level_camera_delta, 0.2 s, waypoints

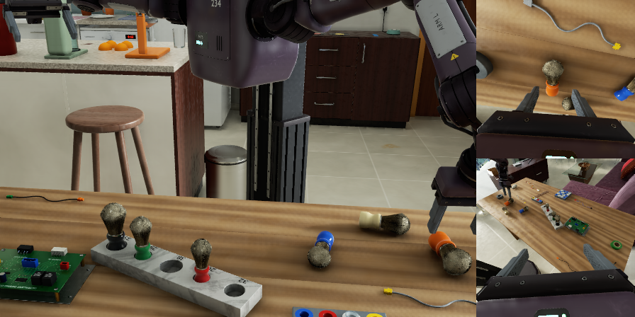R -427 137 1098, 44 62 -65, -82 -2 -58, 110. L 380 415 738, 0 94 34, -100 -1 2, 65. Base. Camera 504, 0 37 93, 100 -1 0

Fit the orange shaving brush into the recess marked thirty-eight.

R500500500500500500500 L510499499501499499500 B500500500
